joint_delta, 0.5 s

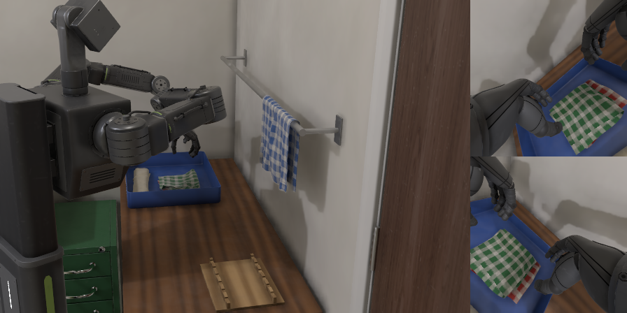R joints 96 -10 -102 76 70 -81 115, 504 164 164, -10 19 -98, 91 -37 -17, 44, tips 13 11 104, 18 68 105, 3 68 105, -11 69 103, -23 70 92. L joints 105 54 -118 81 117 -52 -17, 573 285 164, -23 -1 -97, -79 59 18, 40, tips 13 -13 104, 18 -65 105, 4 -66 105, -11 -66 102, -23 -68 92. Torso joints 701. Base. Camera -582 -1289 781, 64 70 -33, 74 -67 2

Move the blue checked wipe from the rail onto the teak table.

R502499501507499496507499t500500500i500500501m500500500r500500500l500500500 L505508498511496501504501t500501500i500500500m500500500r500500500l500500500 B454520436
